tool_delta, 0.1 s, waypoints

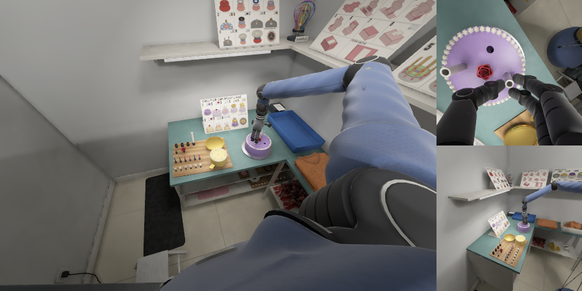R 276 763 776, -1 99 -11, -46 -10 -88, 9, tips 0 -19 177, 15 16 179, -15 9 176. Base. Camera 907, 0 73 68, 100 0 0

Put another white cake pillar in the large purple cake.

R500501492501501501517t500492500i500509500m500514501
